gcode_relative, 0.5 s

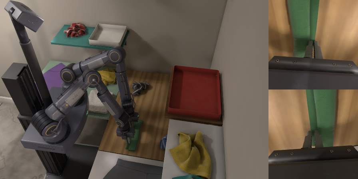R 460 -17 770, 12 -1 -99, 99 -6 12, 8. L 464 110 771, 12 -1 -99, -99 6 -12, 4. Base. Camera 681 -927 2154, -13 70 -70, 99 16 -2

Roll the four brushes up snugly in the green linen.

T1 G91 G1 X3.8 Y-0.8 Z-6.6 A0.0 B0.0 C0.0 S4.7
T2 G91 G1 X3.5 Y0.5 Z-5.7 A0.0 B0.0 C0.0 S6.9
